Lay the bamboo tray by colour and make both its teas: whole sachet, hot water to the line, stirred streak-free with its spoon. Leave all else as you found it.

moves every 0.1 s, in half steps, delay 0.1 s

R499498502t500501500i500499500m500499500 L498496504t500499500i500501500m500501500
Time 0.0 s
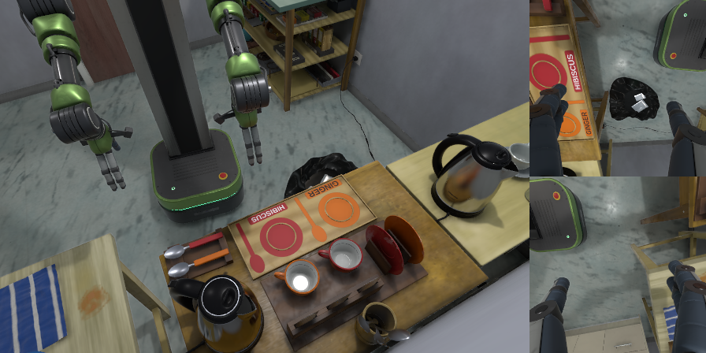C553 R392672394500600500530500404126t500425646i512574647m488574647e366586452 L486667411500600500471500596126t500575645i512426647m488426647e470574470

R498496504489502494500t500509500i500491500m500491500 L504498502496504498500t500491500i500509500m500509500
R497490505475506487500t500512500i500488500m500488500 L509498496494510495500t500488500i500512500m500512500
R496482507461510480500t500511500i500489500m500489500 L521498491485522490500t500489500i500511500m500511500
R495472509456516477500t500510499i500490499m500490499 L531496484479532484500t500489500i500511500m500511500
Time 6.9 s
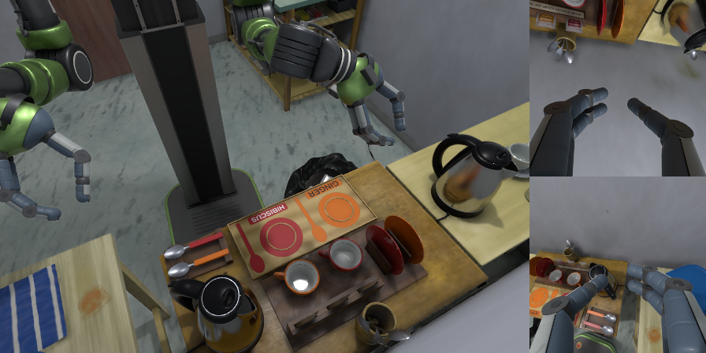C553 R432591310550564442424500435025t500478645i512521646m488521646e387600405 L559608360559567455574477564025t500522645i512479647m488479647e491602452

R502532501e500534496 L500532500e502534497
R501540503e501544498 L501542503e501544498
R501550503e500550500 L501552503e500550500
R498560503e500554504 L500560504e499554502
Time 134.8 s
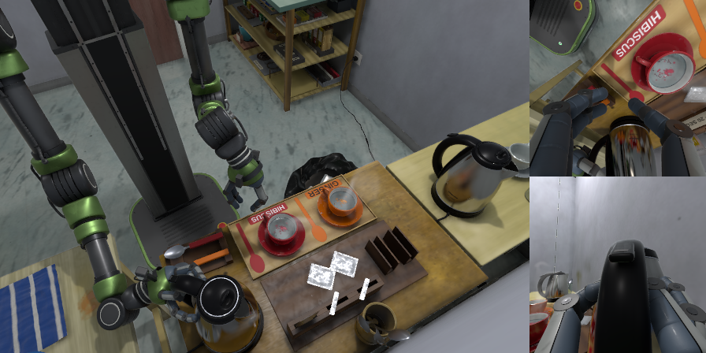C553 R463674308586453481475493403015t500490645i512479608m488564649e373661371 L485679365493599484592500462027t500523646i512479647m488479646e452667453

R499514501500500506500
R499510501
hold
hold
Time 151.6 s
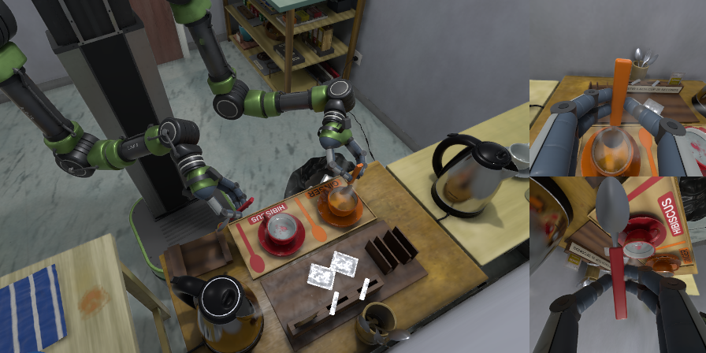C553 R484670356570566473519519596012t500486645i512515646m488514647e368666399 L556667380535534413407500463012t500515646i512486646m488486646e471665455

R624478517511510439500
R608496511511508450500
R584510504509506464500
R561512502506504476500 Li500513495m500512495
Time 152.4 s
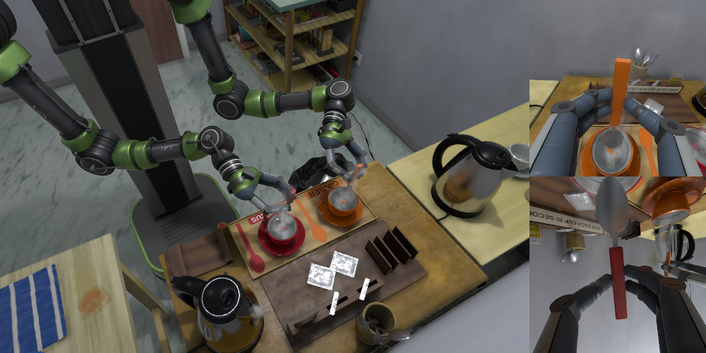C553 R512667358589535470531500595012t500486645i512515646m488514647e383663398 L556667380535534413407500463012t500515646i512486646m488486646e471665455

hold
R497514500500496500500 L499512499503498500500
R497528500500494500500 L499528499506498500500
R497550500 L497548497506498500500t500484493
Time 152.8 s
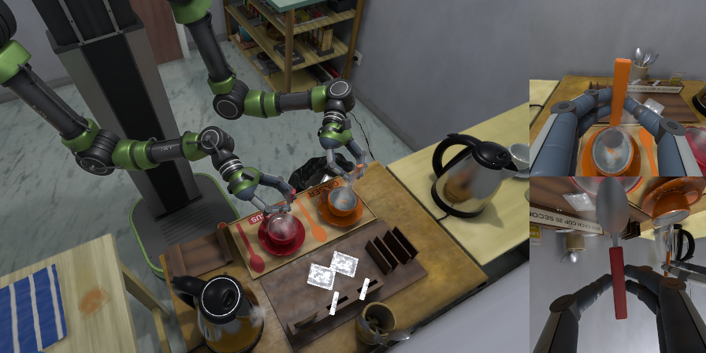C553 R512668358589535471531500595012t500486645i512515646m488514647e383663398 L556668380535535413407500462012t500515646i512486646m488486646e471665455

R497564500 L496562499
R497564500 L497560500
R499554499 L499552499
R504532487 L505532489
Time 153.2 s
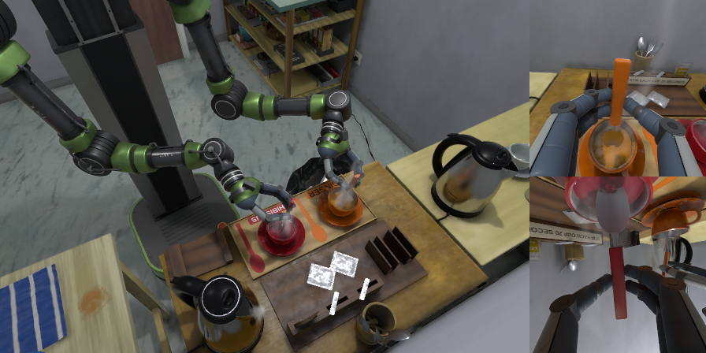C553 R512678358590535473529500596012t500486645i512515646m488514647e381664398 L556678379536536414408501462011t500515646i512486646m488486646e469665455

R506514476t500515494i500487494 L511514480
R494502478 L518502489
R476498491 L520498511
R466498512 L507498531
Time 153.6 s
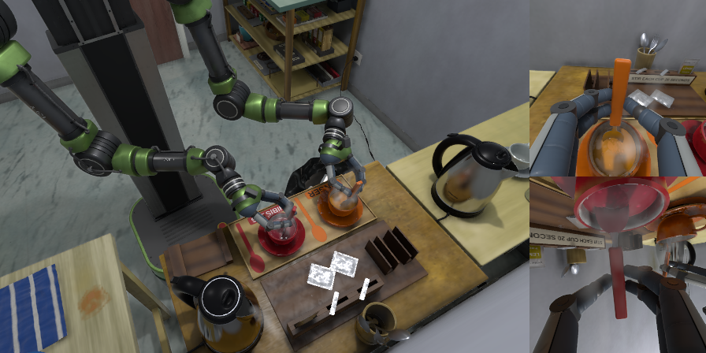C553 R512681355590535473529500596012t500486645i512515646m488514647e382664398 L559681377536536414408501462011t500515646i512486646m488486646e471664454

R471498528 L491496538
R489496539499500499500 L473496529
R507498537 L462496514
R525498526 L462498494
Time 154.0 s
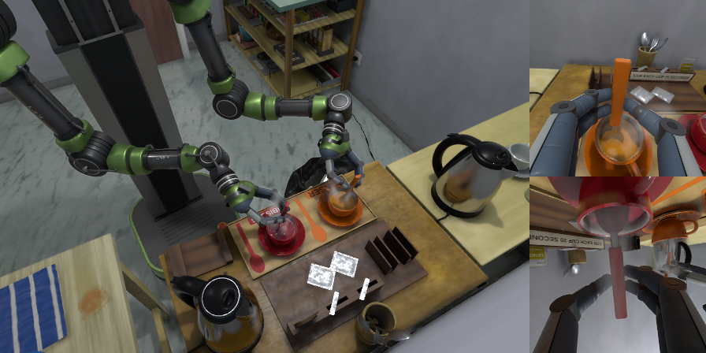C553 R509681359590534472529500596012t500486645i512515646m488514647e377665399 L557681382536536414408501462011t500514646i512486646m488486646e470665456

R536498509 L467498477
R532500489 L485498467
R525498474 L502498463500500500500
R506498464 L522498471
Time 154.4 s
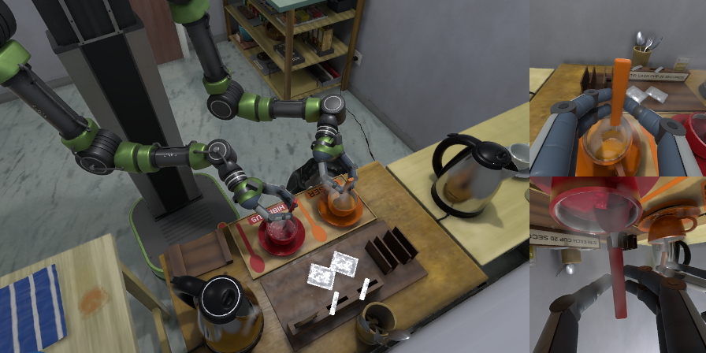C553 R514681360590534472529501596012t500486645i512515646m488514647e382664399 L553681379536537414408501462011t500514646i512486646m488486646e466666456

R487496464 L532498486
R471498476 L534498507
R460498490 L528498526
R462498511 L510496536
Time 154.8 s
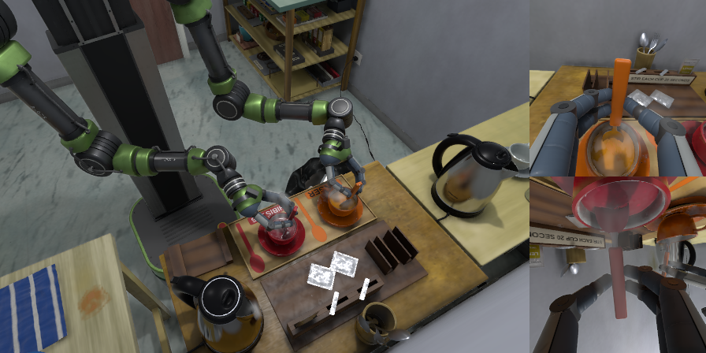C553 R513681355590534473529501596012t500486645i512515646m488514647e382663398 L558681377536537414408501462011t500514646i512486646m488486646e471665454

R468498528 L491496538
R489498539 L473498529
R507500537 L462498514
R525498526 L462498494
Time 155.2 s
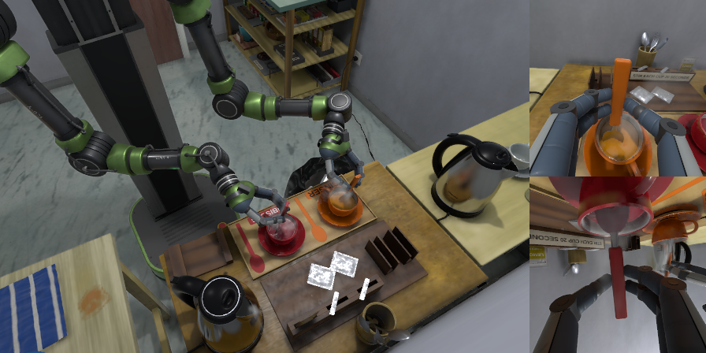C553 R508681359590534472529501596012t500486645i512515646m488514647e377665399 L557681382536537414408501462011t500514646i512486646m488486646e470665456

R534498510 L470498477
R534498490 L486498465
R526498475 L503498462
R506498464 L522498471
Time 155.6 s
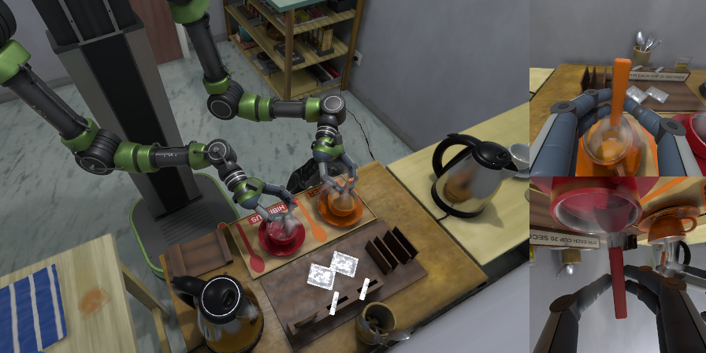C553 R514681360590534472529501596012t500486645i512515646m488514647e382664399 L553681379536537414408501462011t500515646i512486646m488486646e466666456

R487498464 L532498486
R469498474 L534496507
R460498490 L526496525
R462498511 L510496536
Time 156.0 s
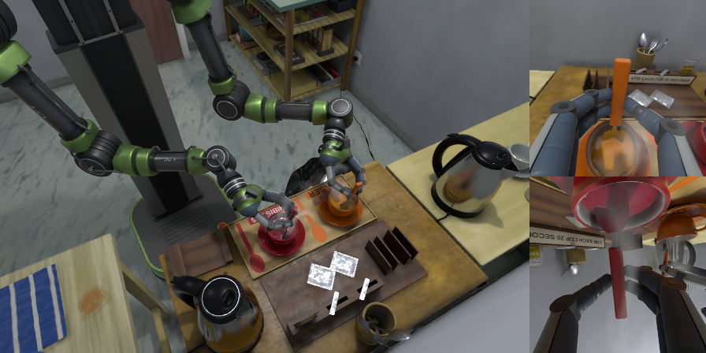C553 R513681355590534473529501596012t500486645i512515646m488514647e382664398 L558681377536537414408501462011t500514646i512486646m488486646e471665454

R470498526 L491498538
R490496537 L474498531
R507498537 L462498514
R525498526 L462498494
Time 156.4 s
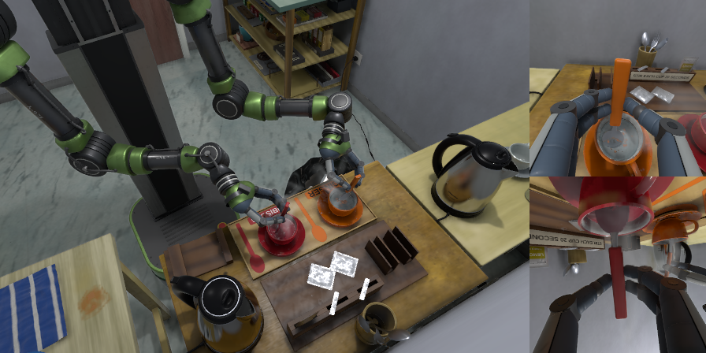C553 R509681359590534472529501596012t500486645i512515646m488514647e377665399 L557681382536537414408501462011t500514646i512486646m488486646e470665456

R534498510 L467498477
R534500490 L485498467
R526498475 L502498463
R506498464 L522498471
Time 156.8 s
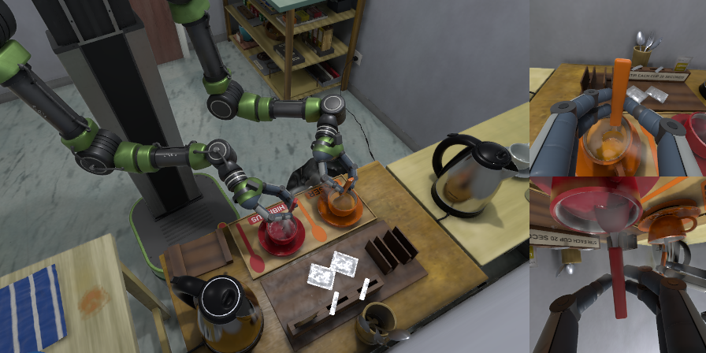C553 R514681360590534472529501596012t500486645i512515646m488514647e382664399 L553681379536537414408501462011t500515646i512486646m488486646e466666456

R487496464 L532498486
R469498474 L534496507
R460498490 L526496525
R462498511 L510496536
